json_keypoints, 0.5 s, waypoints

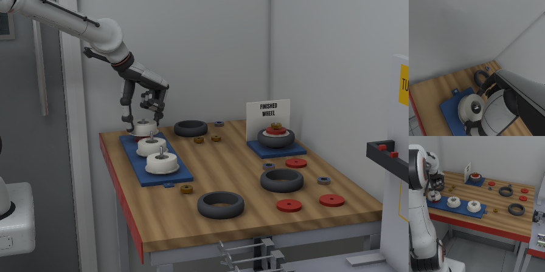R 514 227 63, -4 -5 -100, 89 45 -6, 46, tips 22 20 177, 22 111 175, 9 64 89, -15 61 80, -31 59 72. Base. Camera 219 -1579 590, 24 92 -30, 97 -26 -2
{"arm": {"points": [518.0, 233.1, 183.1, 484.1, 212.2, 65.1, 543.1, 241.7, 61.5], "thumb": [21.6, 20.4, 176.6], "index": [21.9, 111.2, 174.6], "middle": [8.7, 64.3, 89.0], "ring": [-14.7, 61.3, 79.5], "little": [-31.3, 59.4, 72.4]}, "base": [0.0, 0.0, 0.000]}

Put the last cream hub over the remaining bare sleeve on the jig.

{"arm": {"points": [518.1, 232.9, 167.4, 490.9, 215.5, 49.1, 536.5, 238.2, 46.3], "thumb": [22.0, 35.6, 175.4], "index": [23.2, 97.0, 172.8], "middle": [8.8, 64.4, 88.9], "ring": [-15.0, 61.8, 79.1], "little": [-30.3, 58.6, 73.2]}}
